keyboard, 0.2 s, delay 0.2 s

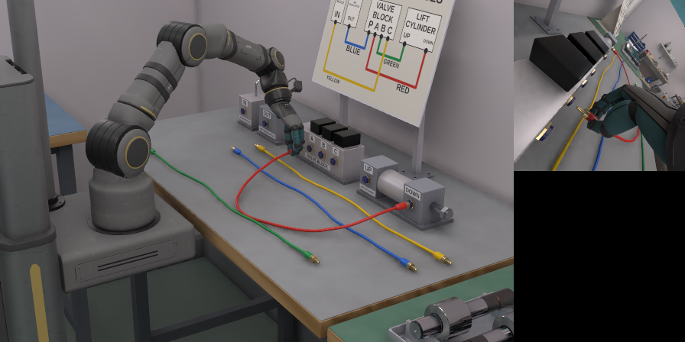R 80 703 1834, 0 100 0, 42 0 -91, 7, tips 13 28 104, 22 47 105, 8 48 105. Base. Camera 1617, 0 38 92, 100 1 0

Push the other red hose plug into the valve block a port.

> d3 f1 w2 e1 x7
